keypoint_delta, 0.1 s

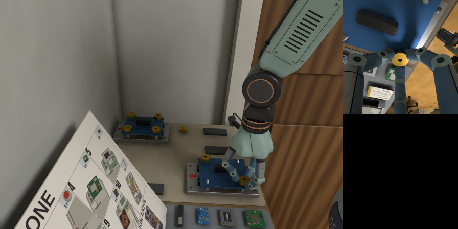R 190 465 495, 1 100 -1, 98 -1 -20, 22, tips 0 -20 146, 16 9 146, -18 9 146. Base. Camera 519, 1 50 86, 100 -2 0

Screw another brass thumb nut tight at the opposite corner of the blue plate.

R500497500504500494496500506t500499500i501500500m499501500 B500500500
